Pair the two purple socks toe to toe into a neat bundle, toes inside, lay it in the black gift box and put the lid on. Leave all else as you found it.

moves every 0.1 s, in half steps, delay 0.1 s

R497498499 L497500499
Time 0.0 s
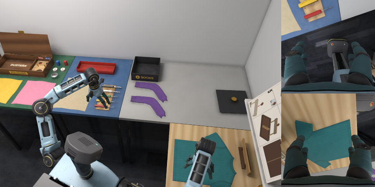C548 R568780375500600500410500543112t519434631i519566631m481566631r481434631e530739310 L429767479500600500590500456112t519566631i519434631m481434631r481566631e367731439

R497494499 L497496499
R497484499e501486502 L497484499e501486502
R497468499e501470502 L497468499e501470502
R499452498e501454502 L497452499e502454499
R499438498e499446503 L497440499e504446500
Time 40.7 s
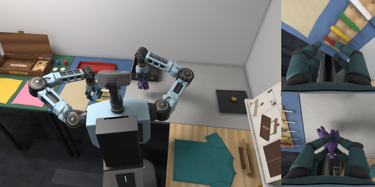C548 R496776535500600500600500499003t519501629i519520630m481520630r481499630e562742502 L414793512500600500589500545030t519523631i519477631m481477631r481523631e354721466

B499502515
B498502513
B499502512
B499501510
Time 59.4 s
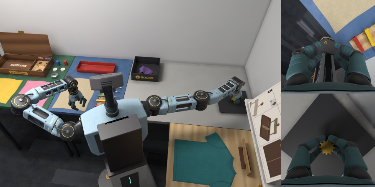C548 R660812518526594521563500422002t519488630i519506629m481519631r481475630e581754465 L390793493500600500576500565030t519523631i519477631m481477631r481523631e343721435

R478432509t499506497
R471408513
R460394519t499507496i500486491m500478490r500524491e501482472
R449390524t499509495i500483489m500475488r500528489e503484476
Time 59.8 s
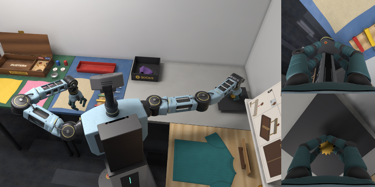C548 R657804520526594521563500422000t519491628i519504628m481518630r481474631e582751461 L391793493500600500576500565030t519523631i519477631m481477631r481523631e343722434

R432404533t499511494i500481487m500472486r500531487e501488477
R414426543i500480487m500471485r500532486
R395452554
R383474561m500474487
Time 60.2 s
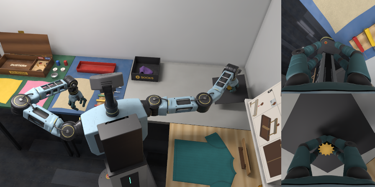C548 R647788525527594521563500422000t519492627i519503627m481515629r481476630e582749456 L390793493500600500576500565030t519523631i519477631m481477631r481523631e343721435

R377488566501502502500
R374496566m500475487
R372498566
R372498566e499504528
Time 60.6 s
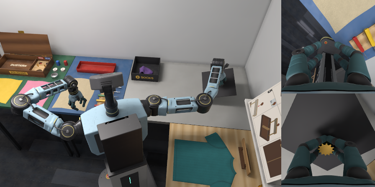C548 R628785536528594521562499421000t520492627i519503627m481515629r481476630e582747455 L390793493500600500576500565030t519523631i519477631m481477631r481523631e343721435

R372498566501500502500
R372498566501502502500
R372498566
R372498566
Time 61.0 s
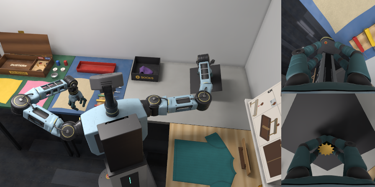C548 R607785547528594521561500421000t520492627i519503627m481515629r481476630e582747461 L390793493500600500576500565030t519523631i519477631m481477631r481523631e343721435

R374496566
R374496566
R374496566501502502500
R374496566
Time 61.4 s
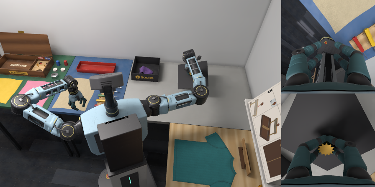C548 R587786558527594521561500421000t520492627i519503627m481515629r481476630e580747472 L390793493500600500576500565030t519523631i519477631m481477631r481523631e343721434

R374496566
R374496566
R376496565500502500500
R374496566e435498592 Le502500504
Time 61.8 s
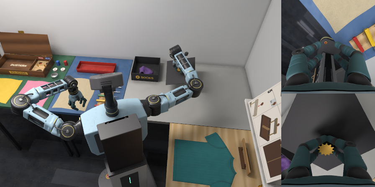C548 R566786570527594520560500420000t520492627i519503627m481515629r481476630e574748487 L390793493500600500576500565030t519523631i519477631m481477631r481523631e343721434

R376494565
R374494566
R374494566502500499500
R373496564
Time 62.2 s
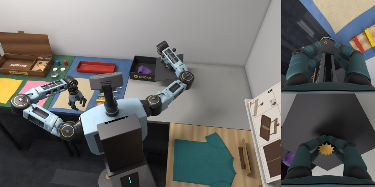C548 R545786581527594519559499419000t520492627i519503627m481515629r481476630e562747502 L390793493500600500576500565030t519523631i519477631m481477631r481523631e343721434

R374496566503502501500
R374496566
R381498562
R390502557
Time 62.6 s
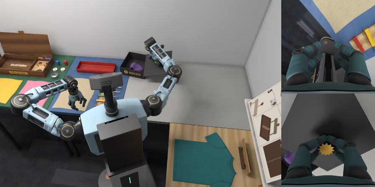C548 R525785593527594519559499419000t520492627i519503627m481515629r481477630e544747515 L390793493500600500576500565030t519523631i519477631m481477631r481523631e343721434

R406508549504502498500
R422512541
R443512530
R466510518
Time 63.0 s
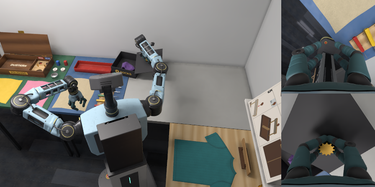C548 R508786601526595518559499419000t520492627i519503628m481516629r481478630e524745521 L390793493500600500576500565030t519523631i519477631m481477631r481523631e343721435

hold
hold
hold
hold
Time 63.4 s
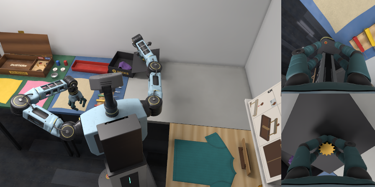C548 R504787603525595518559500419000t520492627i519504628m481516629r481478629e517744522 L390793493500600500576500565030t519523631i519477631m481477631r481523631e343721435

hold
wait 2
R507492496502504499500
R513482491497504504500
R518474482494506510500
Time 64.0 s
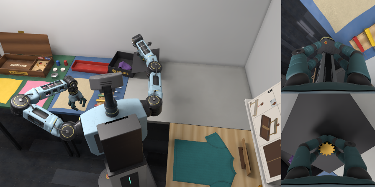C548 R504786603525595518559500419000t520492627i519503628m481516629r481478629e517744522 L390793493500600500576500565030t519523631i519477631m481477631r481523631e343721435

R519472472490510516500
R516476458489516522500
R509484448487520527500
R504490444485522528500
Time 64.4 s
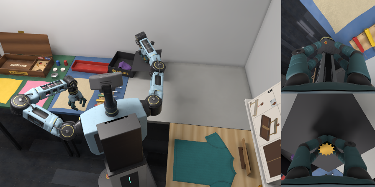C548 R506783599516598511554501416000t520492627i519503628m481515629r481477630e522743521 L390793493500600500576500565030t519523631i519477631m481477631r481523631e343721434

R503492444484522526500
R503492453487520523500
R503492462490516516500
R502494474494510510500
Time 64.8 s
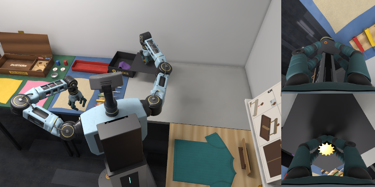C548 R506782590503600502543501410000t520492627i519503628m481515629r481477630e531745520 L390793493500600500576500565030t519523631i519477631m481477631r481523631e343721434

R502496486497504506500
hold
hold
hold
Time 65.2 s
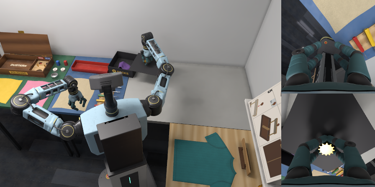C548 R507782588499600500541501409000t520492627i519503628m481515629r481477630e534746519 L390793493500600500576500565030t519523631i519477631m481477631r481523631e343721434

hold
hold
R500496496
R501496493
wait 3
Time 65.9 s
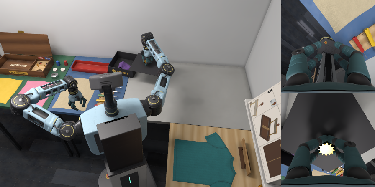C548 R507782588499600500541500409000t520492627i519503628m481515629r481477630e535746519 L390793493500600500576500565030t519523631i519477631m481477631r481523631e343721434

hold
R501496497
R504496495 B500500502
R512496494500502500500 B500501504
R520496492500504500500 B501501506
R527496491 B501501508
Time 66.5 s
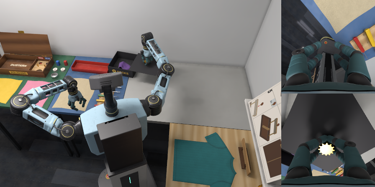C548 R507782588499600500541500409000t520492627i519503628m481515629r481477630e535746519 L390793492500600500576500565030t519523631i519477631m481477631r481523631e343721434

R532496488500506500500 B501502510
R540496486500506500500 B501502512
R545496483500508500500 B501502514
R552496482500508500500 B501503515
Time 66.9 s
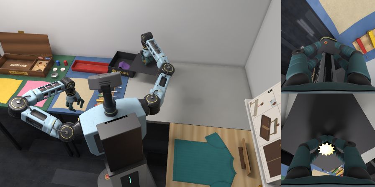C548 R506782588499600500541500409000t520492627i519503628m481515629r481477630e535747520 L386793490500600500574500568030t519523631i519477631m481477631r481523631e342721430

R558496481500508500500 B502503516
R562496481500508500500 B502503518
R569496480500510500500 B502504520
R574496477500510500500 B502504521
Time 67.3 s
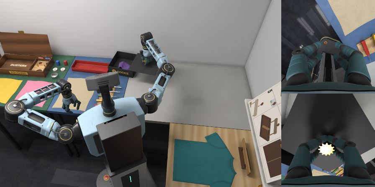C548 R505782588499600500541500409000t520492627i519503628m481515629r481477630e536747521 L381793486500600500570500572030t519523631i519477631m481477631r481523631e340721424

R576494476500512500500 B502504521
R579496475500512500500 B502504522
R582496475500512500500 B502504523
R584496475500512500500 B502504524
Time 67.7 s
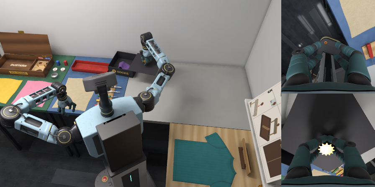C548 R505782588499600500541500409000t520492627i519503628m481515629r481477630e536748521 L375793481500600500565500576030t519523631i519477631m481477631r481523631e338721416

R585496474500512500500 B502504524
R585496474500512500500 B502504524
R587496473500512500500 B502504524
R585496474500512500500 B502504523
